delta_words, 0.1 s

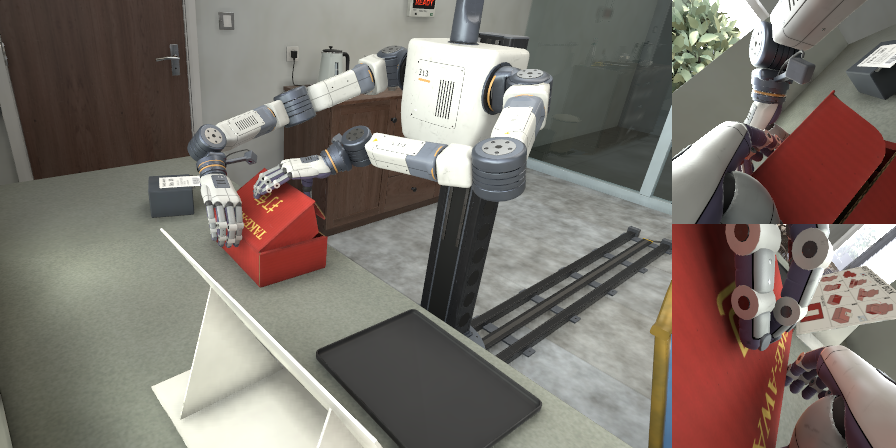R -211 502 934, -1 97 -25, 53 -21 -83, 64, tips 15 7 124, 21 86 125, 4 86 125, -12 86 122, -28 89 109. L -102 443 1019, -41 91 -9, 89 42 19, 96, tips 14 21 119, 21 -106 124, 4 -106 125, -12 -107 122, -28 -104 102. Base. Camera 1366, 3 44 90, 100 -6 0

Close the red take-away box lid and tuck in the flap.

R right 1 tipaway 0 close 1t505501501i500500500m500500500r500500500l500500500 L left 15 down 11 near 11 tipaway 1 tipright 5t498494502i499500499m500500500r500500500l500499500 B500500500
